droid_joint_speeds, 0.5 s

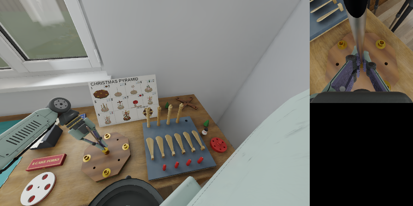R joints -68 97 93 109 46 100 -69, 550 34 110, -57 -31 -76, -46 89 -2, 4. Torso joints 603. Base. Head -35 43. Camera 224 -47 598, 60 -42 -68, -57 -82 0

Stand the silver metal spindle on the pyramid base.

[0.00, -0.02, 0.02, 0.00, 0.03, -0.02, 0.01, 1.00, 0.000, 0.000, 0.000, 0.000, 0.00, 0.00]
